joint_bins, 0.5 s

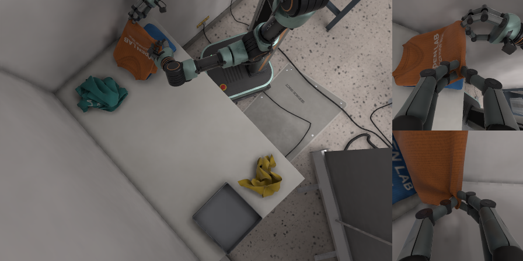R joints -16 -6 96 62 -23 -77, 548 -133 192, 88 36 -31, 27 14 95, 0, tips 0 -8 144, 12 6 147, -12 7 146. L joints 4 -3 89 50 -83 36, 497 15 196, 14 -79 -59, -82 -43 38, 0, tips 0 12 145, 12 -5 147, -12 -5 147. Torso joints 918. Base. Camera 498 520 1322, -4 -10 -99, -94 33 0

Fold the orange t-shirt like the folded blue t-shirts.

121 129 156 131 120 136 0 128 128 128 128 128 128 128 128 128 132 125 160 119 102 153 0 128 128 128 128 128 128 128 128 128 128 128 128 128
